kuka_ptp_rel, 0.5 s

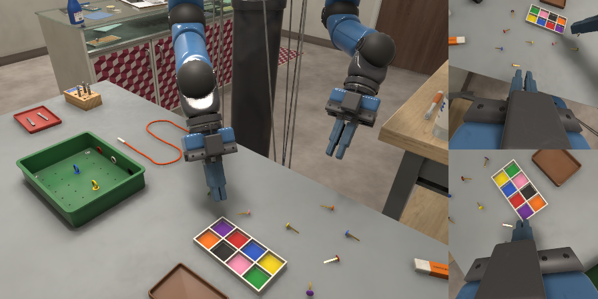R joints -8 3 89 8 -58 -14, 567 -119 58, 53 20 -82, 35 -94 0, 2. L joints -3 -11 109 23 -62 -35, 488 119 105, 56 -37 -74, -56 -83 0, 9. Torso joints 765. Camera 1058 -110 503, -82 0 -57, 0 100 1

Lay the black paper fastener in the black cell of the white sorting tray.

R: PTP_REL {A1 5.03, A2 20.53, A3 -30.51, A4 17.90, A5 0.66, A6 -35.41}
R: GRIP(0.2)
L: PTP_REL {A1 0.02, A2 -0.12, A3 0.15, A4 0.02, A5 0.00, A6 -0.02}
L: GRIP(9.6)
